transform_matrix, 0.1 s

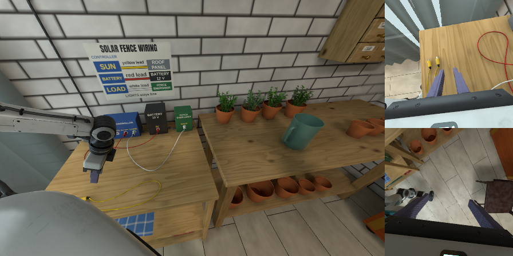R 340 -489 1122, 0 0 -100, 0 -100 0, 128. L 205 523 885, -29 36 -89, 78 63 0, 29. Base. Head 30 38. Camera 145 43 1354, 69 39 -61, 50 -87 0
right matrix: 1.000 0.000 0.001 0.340 0.000 -1.000 0.000 -0.489 0.001 0.000 -1.000 1.122; gripper: 0.128
left matrix: -0.559 0.778 -0.287 0.205 0.689 0.629 0.361 0.523 0.461 0.004 -0.887 0.885; gripper: 0.029
base: 0.000 0.000 0.000
head: 0.521 0.658

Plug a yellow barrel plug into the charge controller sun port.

right matrix: 1.000 0.000 0.000 0.340 0.000 -1.000 -0.001 -0.489 0.000 0.001 -1.000 1.122
left matrix: -0.639 0.695 -0.329 0.162 0.616 0.719 0.323 0.534 0.461 0.004 -0.887 0.878
head: 0.519 0.659
